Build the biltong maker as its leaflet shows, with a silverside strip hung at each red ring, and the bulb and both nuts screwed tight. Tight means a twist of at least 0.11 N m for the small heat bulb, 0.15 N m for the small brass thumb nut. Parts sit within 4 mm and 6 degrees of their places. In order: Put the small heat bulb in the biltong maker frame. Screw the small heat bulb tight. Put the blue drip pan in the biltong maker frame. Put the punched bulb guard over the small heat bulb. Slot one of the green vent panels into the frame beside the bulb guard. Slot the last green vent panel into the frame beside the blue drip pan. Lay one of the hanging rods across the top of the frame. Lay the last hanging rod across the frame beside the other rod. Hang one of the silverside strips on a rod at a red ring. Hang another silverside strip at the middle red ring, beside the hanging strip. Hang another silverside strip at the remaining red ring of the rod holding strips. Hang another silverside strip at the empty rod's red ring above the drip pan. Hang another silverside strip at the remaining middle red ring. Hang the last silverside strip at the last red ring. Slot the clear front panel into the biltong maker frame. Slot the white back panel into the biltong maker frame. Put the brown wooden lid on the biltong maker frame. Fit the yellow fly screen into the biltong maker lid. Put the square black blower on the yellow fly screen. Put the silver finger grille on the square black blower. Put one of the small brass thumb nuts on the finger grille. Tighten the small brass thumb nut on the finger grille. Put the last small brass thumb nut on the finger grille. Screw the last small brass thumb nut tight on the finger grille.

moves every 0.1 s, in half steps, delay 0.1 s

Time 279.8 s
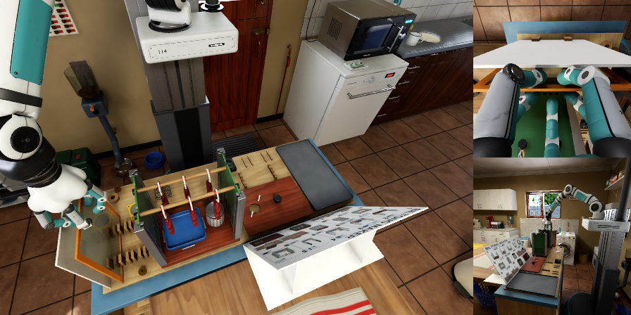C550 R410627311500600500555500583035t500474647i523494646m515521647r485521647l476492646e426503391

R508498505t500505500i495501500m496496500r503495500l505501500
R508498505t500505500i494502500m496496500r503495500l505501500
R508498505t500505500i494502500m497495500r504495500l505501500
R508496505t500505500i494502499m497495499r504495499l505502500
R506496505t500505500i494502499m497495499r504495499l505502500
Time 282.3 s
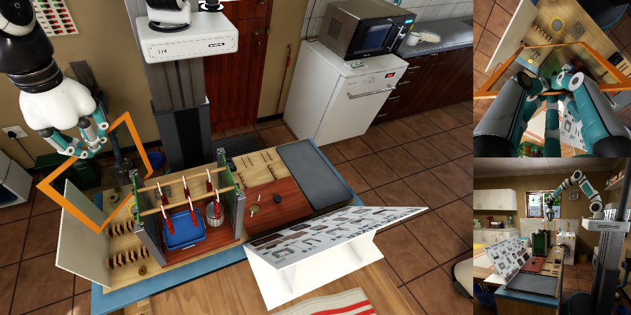C550 R426585328502600504600498503001t500487645i511494645m507507648r498503647l490497647e435477416

R541440531502570504500l536509468
R541442529502568504500
R539444527502570504500
R542446523502570504500
R542448519502570502500
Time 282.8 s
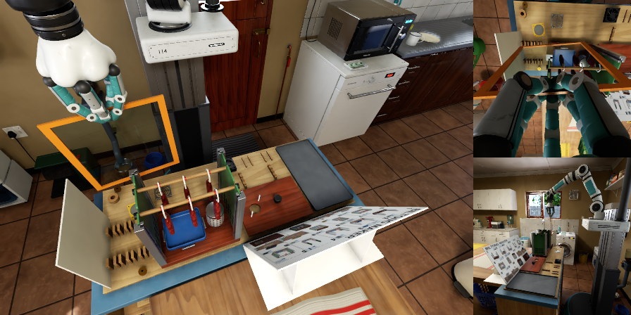C550 R437570335500600505582503442001t500487645i511494645m507507648r498503647l490497647e439471427

R538454516502570502500i474515478l536509467
R534458516500570504500
R532462518500570504500
R530466515500570504500
R525472513502570502500
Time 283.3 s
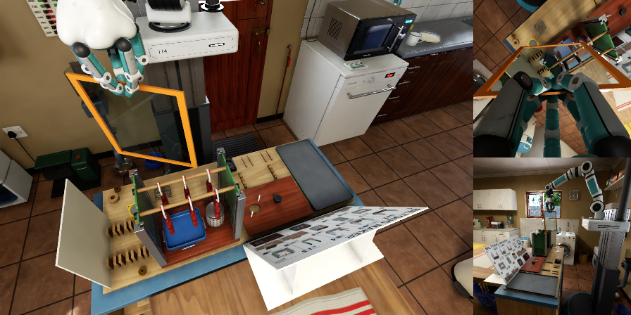C550 R448559339499600505530505405001t500487645i511494645m507507648r499503647l491497647e442468434

R523476511502570502500i474516478l537508466
R519480510500570504500
R517482510500570504500
R515486510500570504500
R515490508500570504500
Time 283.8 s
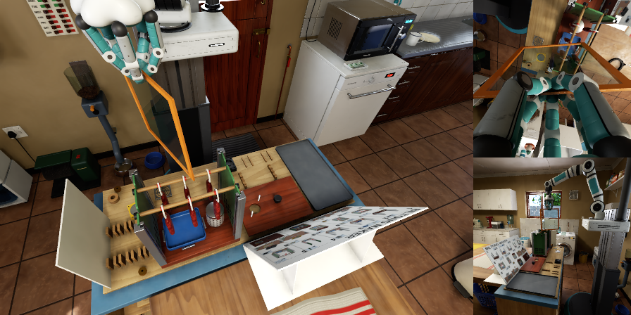C550 R454553342499600506466505406001t500487645i511494645m507507648r499503647l491497647e443467437

R513492508500570502500i475517479
R509494507500568502500
R507496507500568504500
R508498505500570504500l538508465
R508498505500570504500
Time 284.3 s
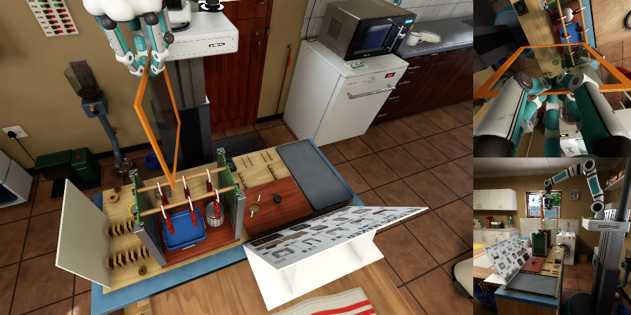C550 R458552343499600506417503445001t500487645i511494645m507507648r499503647l491497647e444467438

R506500505500570504500
R506500505500570504500
R506500505500570504500
R506500505500570504500
R506500505500568504500
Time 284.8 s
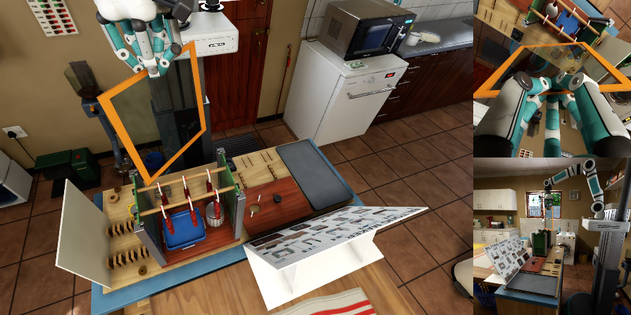C550 R460553344499600506400499507001t500487645i511494645m507507648r499503647l491497647e444467438

R506500505500562502500t500520487i476518479l538507464
R506498505498552502500
R504498504498540502500
R502496504500528502500
R500498502500514502500
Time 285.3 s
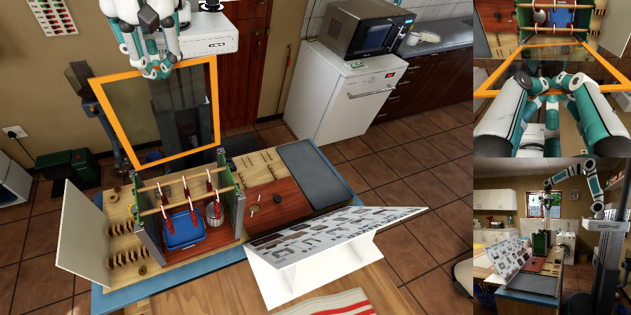C550 R462553345499600506417496556001t500487645i511494645m507507648r499503647l491497647e445467439

R498498502500504500500
Ri476519480l539507463
hold
hold
hold
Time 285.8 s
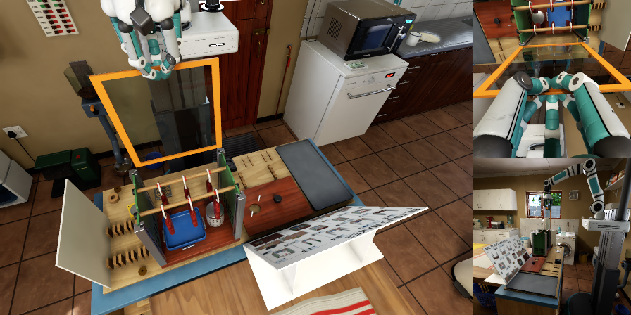C550 R462554345499600506421496561001t500487645i511494645m507507648r499503647l491497647e445467438

hold
R496496502
R494496501
hold
hold
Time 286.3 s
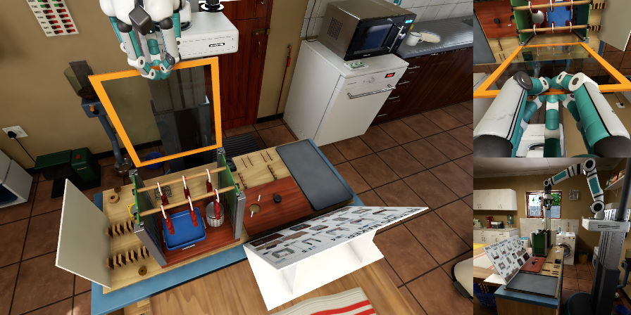C550 R462554345499600506421496561002t500487645i511494645m507508648r499503647l491497647e445467438

Rl539507462
R498498502
R498502502498498502500i477520480
R498508504496496504500
hold
hold
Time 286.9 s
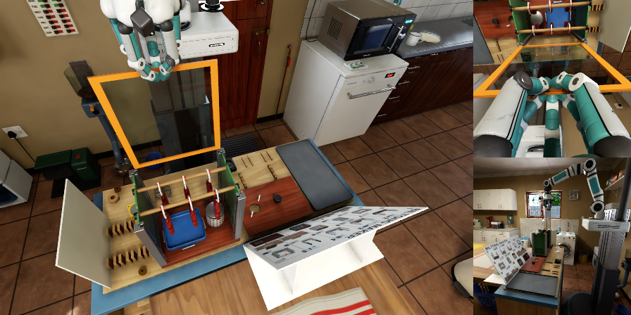C550 R462555345498600505420496560002t500487645i511494645m507508648r499503647l491497647e445467439

Rt500519488l540507461
hold
hold
R498498502
R498498502500498502500
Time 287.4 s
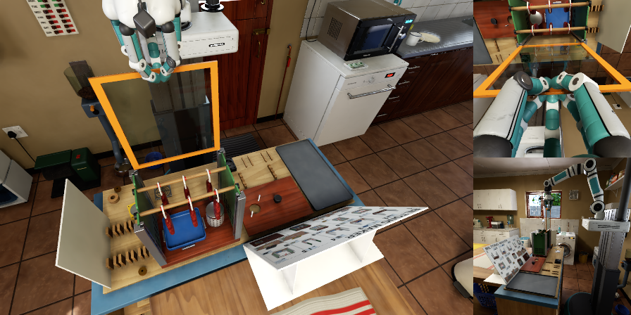C550 R462555345498600504420496559002t500487645i511494645m507508648r499503647l491497647e445467439

R498502502
R498506504
R498508504t499518489i474518478l534511470
R498508502i476519478l535508469
R498508502
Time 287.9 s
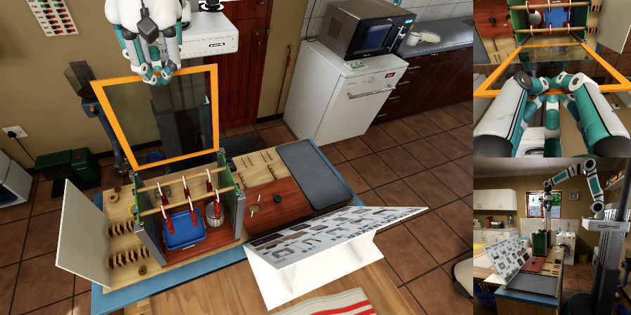C550 R462557345497600504419495559002t500487645i511494645m507508648r499503647l491498647e445467438

R498508502
R498508504t499518489i475518478l534511470
Ri476519479l535508469
R496500502
hold
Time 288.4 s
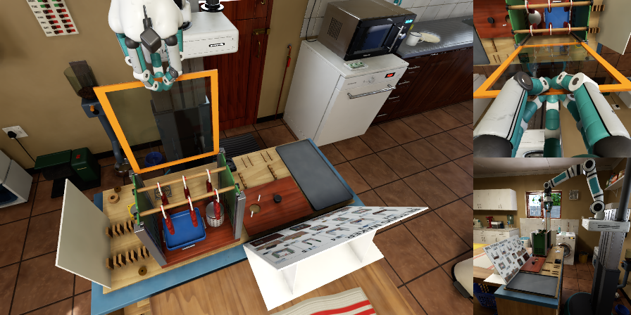C550 R462559345497600504419495559002t500487645i511494645m507508648r499503647l491498647e445467438

hold
R498520504
R498546504
R498572502t499518489l536508468
R498588502
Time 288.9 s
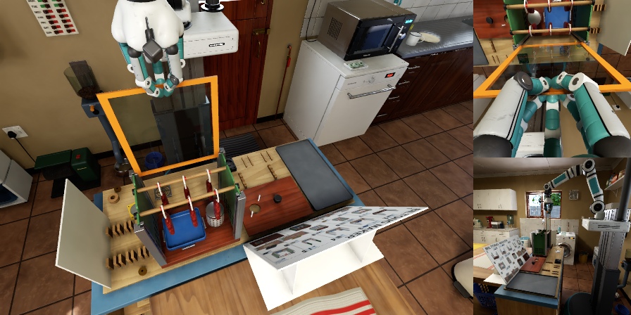C550 R462564345497600504419495559002t500487645i511494645m507508648r499503647l491497647e445467436

R498596502
R498598504
R495600506
R496600504
R498598502
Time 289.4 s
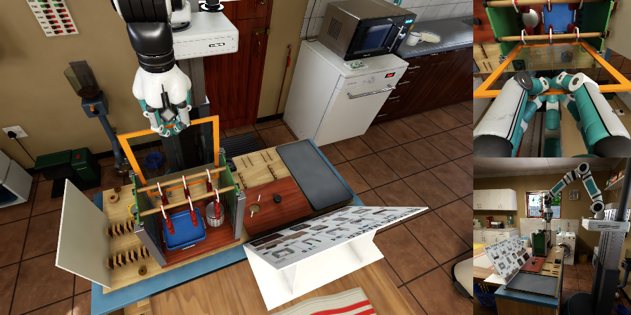C550 R462591345497600505419495559002t500487645i511494645m507508648r499503647l491497647e448472426

R498596504
R498588504
R498572504
R498550504
R498530504t499517489i477520479l536507467
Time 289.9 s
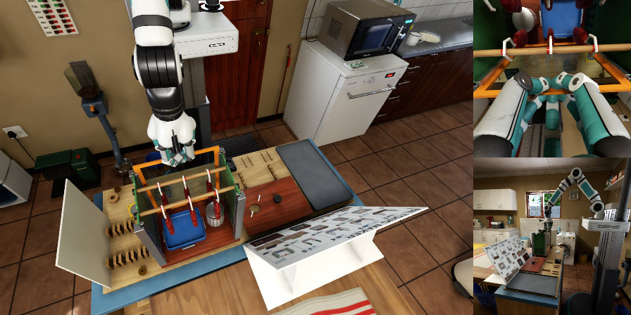C550 R462616345497600505419495559002t500487645i511494645m507508648r499503647l491497647e450480412

R498512504
hold
hold
R498502504t500509495i486509491m487483487r511484487l521504486
Rt500500501i499500500m500499500r500499500l501500500
R497502506t500499500i501500500m501500500r499501498l499500500
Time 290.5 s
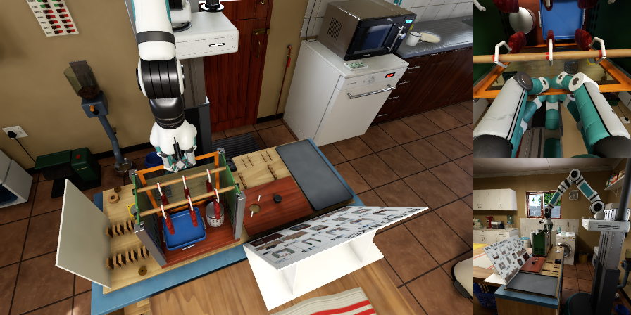C550 R462620345497600504419495559003t500487646i511494645m507508648r498503647l490497648e450482410

R497500508m500500499
R495494509t500500499i501501500m500499499r500500498
R495482509t500500499i501501499m500500498r499501499l501500498
R497470510t500497499i504501500m501502499r497504500l498499499
R497458508t500492498i509501499m504507498r492510500l492497498
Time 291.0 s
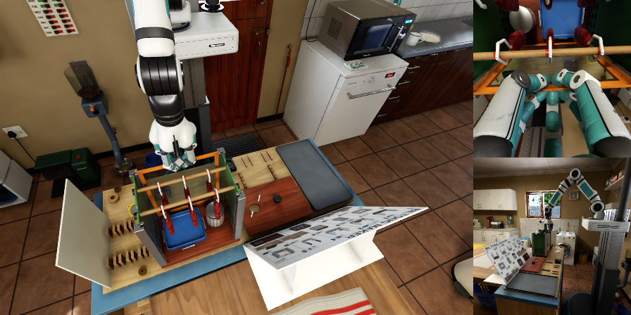C550 R461618346497600504419495559009t500482647i515491647m509511648r497505645l487496648e450481412

R497454506t500489499i512500499m506510499r489515501l490496499
R498456502m505508499
R498474500t500497501i504499501
Rt500502501i499500501m501502500
Rt500504501i497501501l499500500
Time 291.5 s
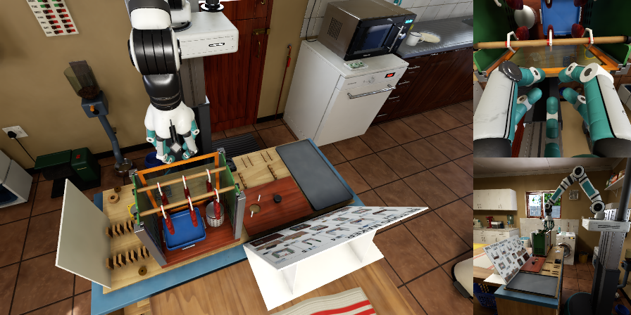C550 R461609347497600504419495559036t500471646i527491646m515520647r486519646l477492647e449477417

hold
R496498502500496500500t500501500i499500500m500501500r499501500l499500500
R490498497500480498500
R483498490500462498500
R475498487502446498500
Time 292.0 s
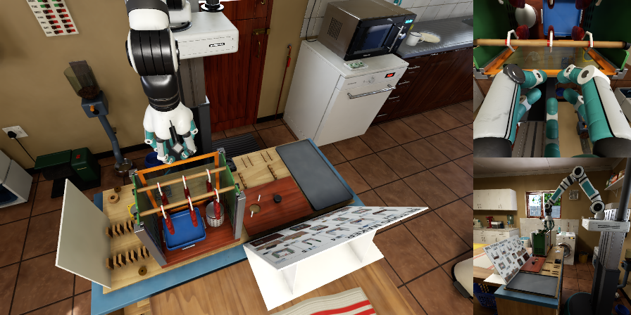C550 R460609346497600504414495550035t500474647i524492647m515521647r485521646l476492647e449477417

R474498485502436496500
R472498483502432496500
R470498483500432496500
R472498485500432498500
R472498485500432498500
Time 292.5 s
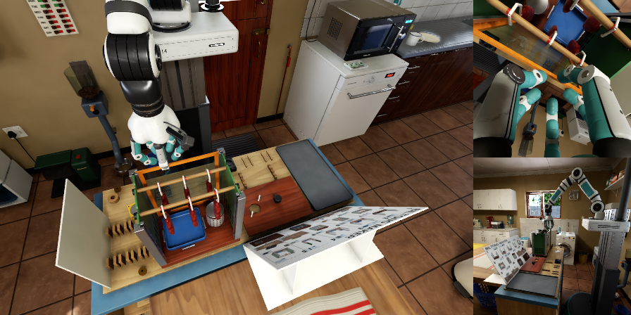C550 R453609341497600504400498493036t500474647i524492647m515521647r485521646l476492647e446478414

R472498485500430498500
R472498485502430496500
R472498483502432496500
R472498483500432498500
R472498485500432498500
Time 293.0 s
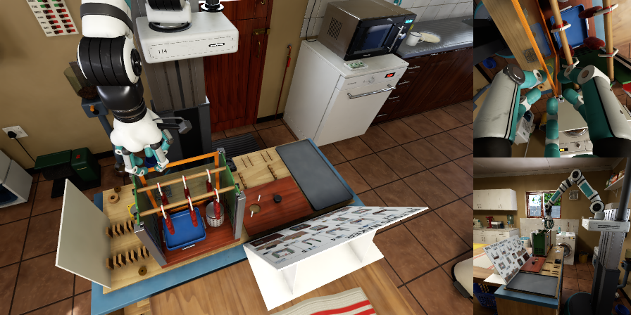C550 R446609336498600504424501435036t500474647i524492647m515521647r485521646l476492647e443480412

R472496485500432498500
R472498485500432498500
R472498485500432498500
R472498483500432498500
R472498483502430498500
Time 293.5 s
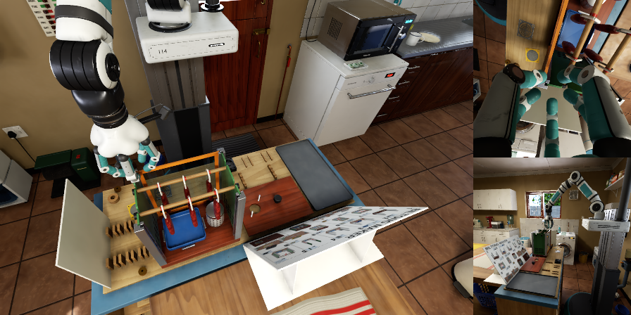C550 R439608331498600502477502403036t500474647i524492647m515521647r485521646l476492647e440482409

R472498485502430498500
R474498485500432498500
R472498485500432498500
R472498485500432498500
R472498483500432498500
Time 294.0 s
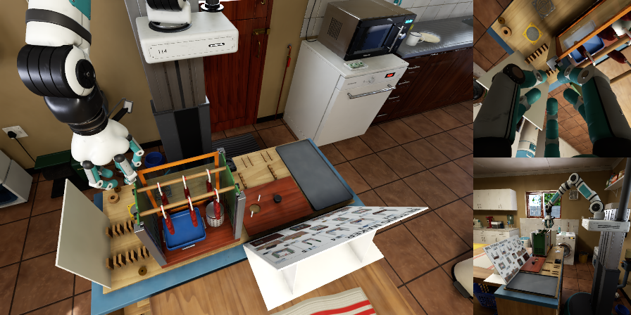C550 R431608326498600503539503408036t500474647i524492647m515521647r485521646l476492647e437484406

R472496483500432498500
R472498485500430498500
R474498485500430498500
R474498485498432500500
R474498485498432500500
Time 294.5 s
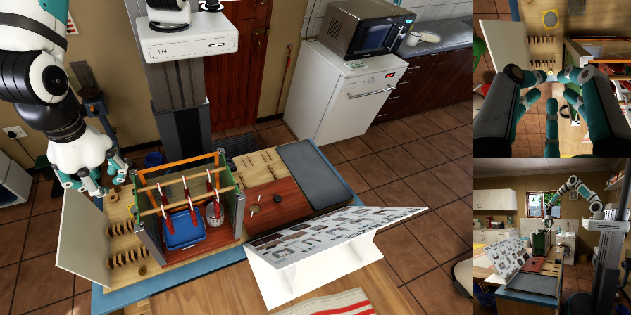C550 R424608321499600502586502450036t500474647i524492647m515521647r485521646l476492647e434487404

R474498485500432498500
R472496485500432498500
R472498485500432500500
R474498485500432500500
R474498483500430498500
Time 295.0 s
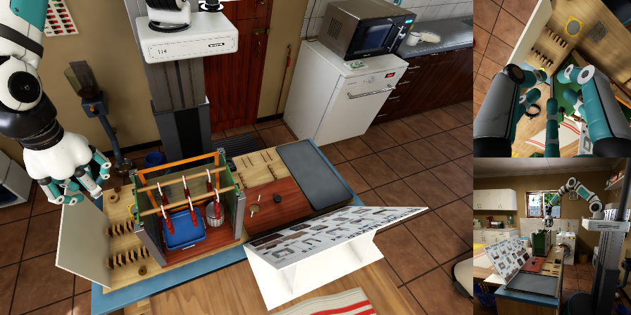C550 R417608317499600502599501510036t500474647i524492647m515521647r485521646l476492647e431490401

R472498485498430498500
R472498485498432500500
R474496485498434500500
R477498487500440500500
R481498490500450500500
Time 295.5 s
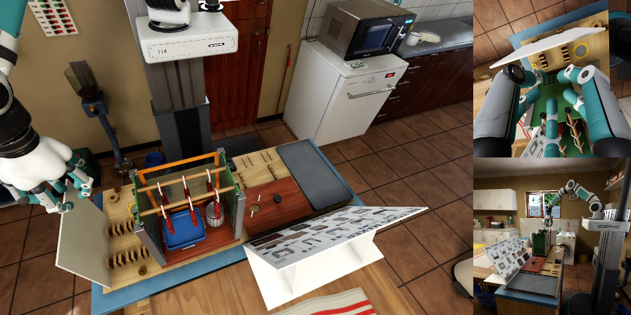C550 R410608312500600501574500567036t500474647i524492647m515521647r485521646l476492647e427493398

R487496492500462500500
R490498497500474500500
R494498499498486500500
hold
R502498502500500500500
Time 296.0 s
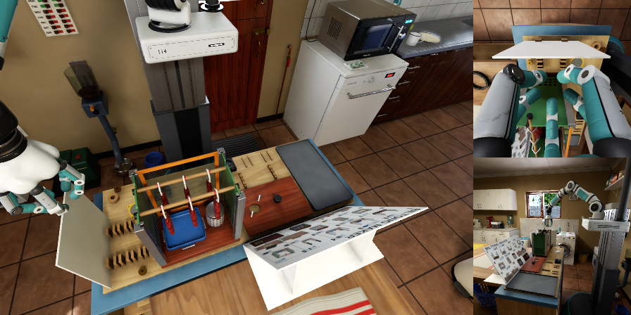C550 R407608310500600500554500584036t500474647i524492647m515521647r485521646l476492647e426495397

R502498504
hold
R498502502
R484532496
R473562491
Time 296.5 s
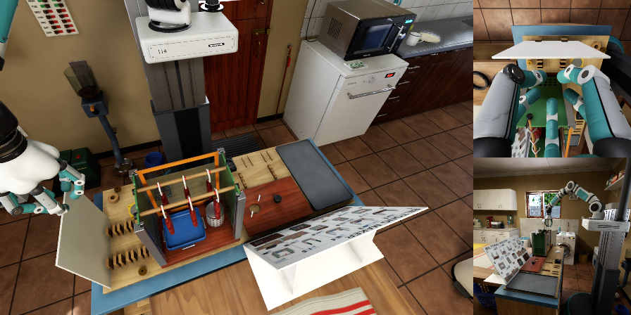C550 R407609309500600500554500584036t500474647i524492647m515521647r485521646l476492647e426496397

R473574493
R482564496498500500500
R494546501
R500530502
R502514504
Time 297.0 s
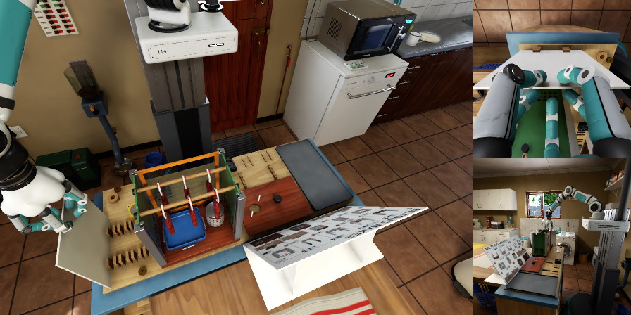C550 R402625308500600501555500584036t500474647i524492647m515521647r485521646l476492647e422505390

hold
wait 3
R502498502
R504498502
hold
hold
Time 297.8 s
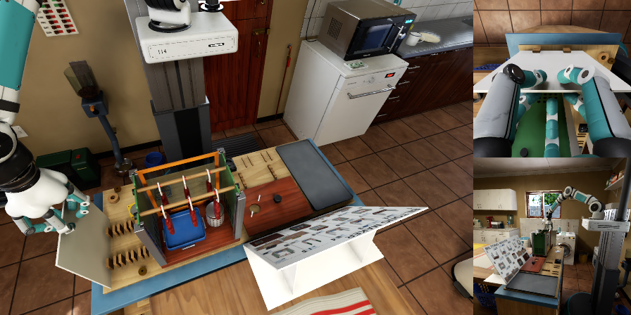C550 R402627308500600500555500584036t500474647i524492647m515521647r485521646l476492647e422506390

hold
R504496504t500504500i497501500m498497500r502498500l504501500
R506496505t500505500i495502500m497496500r503496500l505502500
R508498505t500505500m497495500l505502500
R508498505t500505500i495502500m497495500r503496500l506502500
R508498505t500505500i495502500m497495500r503496500l506502500
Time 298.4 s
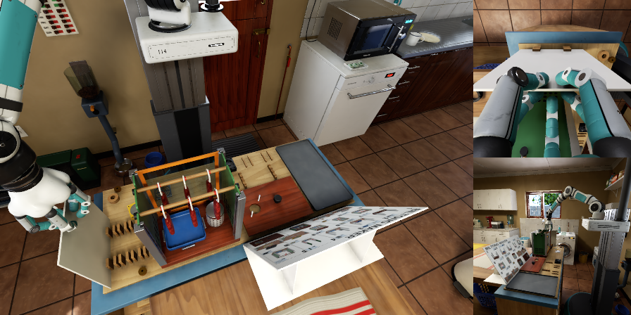C550 R403627308500600500555500584026t500479647i520494647m512517647r488517646l480494647e423506390

R508498505t500505500i495502500m497495500r503496500l506502500
R506498505t500505500i495502500m496495500r503496500l506502500
R504496504t500502500i494502500m496495499r503496500l506502499
Rt500500499i499500499m496494499r503496500l507502499
Rm496494499r503496500l508502499
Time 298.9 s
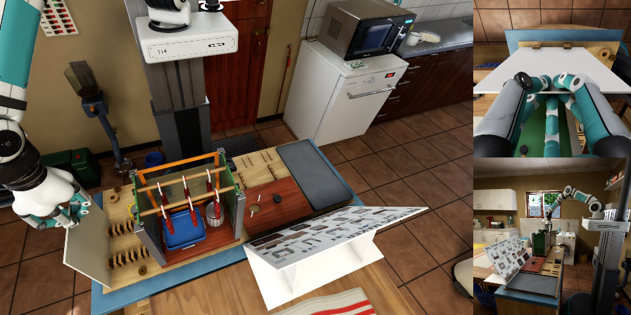C550 R405626309500600500555500584014t500484647i515495648m507512648r492512647l487497648e423505390

Rm497494499r503495500l508502501
Rm495492501r504495499l508502501
Rr505493501
R500496502t500505498i493503497m493489496r508489498l512503495
R500484502t500514493i480507488m486481481r513481484l525508483
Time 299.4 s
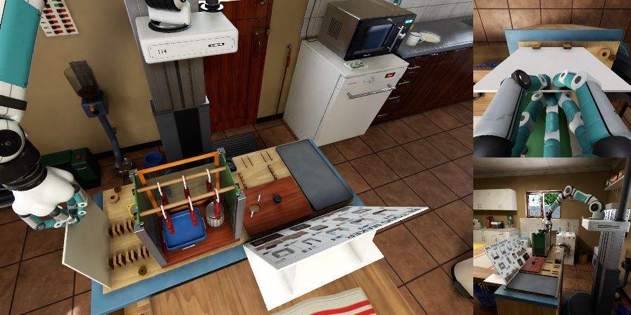C550 R405626309500600500555500584010t500482647i516494647m506507651r493510651l492497651e423505390

R502466502500502498500t500523485i470511477m479472467r520472468l536512469
R502436504501508494500t500525483i468513474m477471464r521470464l538514465
R504414504501514492500m477470468r521470467l538513467
R511398507501518494500i471513477m478470471r521470469l539512469
R519396512502520496500i472514477
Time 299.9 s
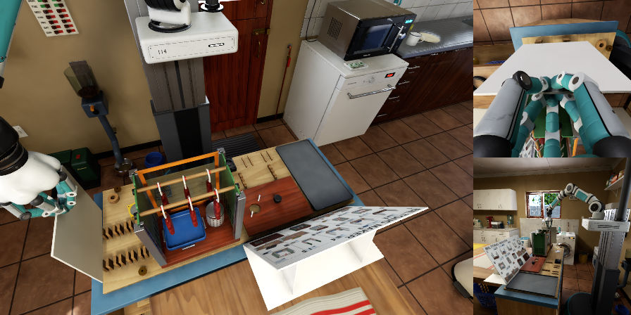C550 R405612309504600500561497580004t500486645i511493645m505505648r495508647l495498649e423500394

R524394515502520500500i472515477m477470470l539511468
R528394517502520502500
R528394517504520502500
R526396517504522502500i473516476m477470468l540511466
R528396515502522502500
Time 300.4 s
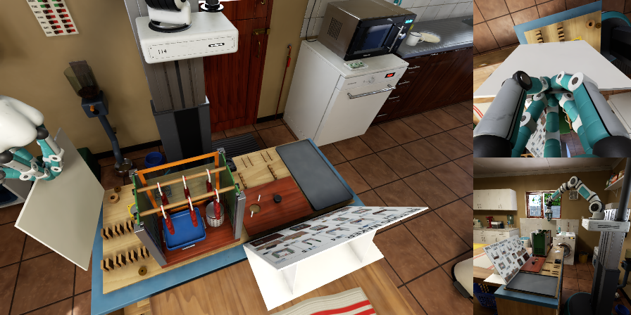C550 R412585312504600501574496567004t500486645i511493645m505505649r495508647l495498650e428487404

R532398516502524502500
R543402515502530502500i473517476
R555408512502536502500
R570420506500544502500
R582434501500552502500i473518476l540510466
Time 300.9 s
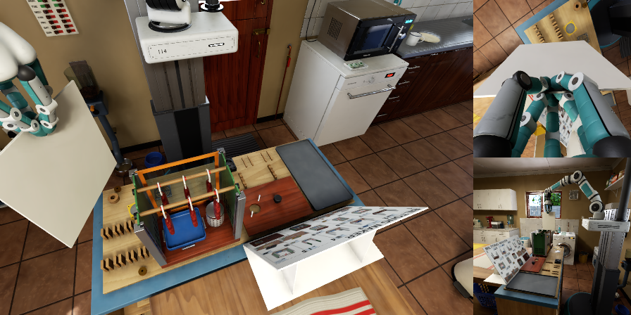C550 R423560315502600501590498543004t500486645i511493645m505505649r495508647l495498650e433479413

R593454496500556500500
R600470491498560500500i474519476
R604486490498562500500
R604494488498562500500
R602496487496562500500
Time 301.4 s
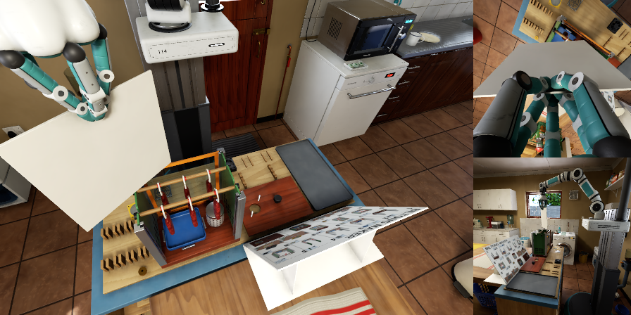C550 R449551313501600499600499491004t500486645i511493645m505505649r495508647l495499650e442478415

R598498487496560498500i474520476l541509466
R586502488496554498500
R570506490496544498500
R549508491496532498500
R533504494496522500500t499522486i474521476l541508466
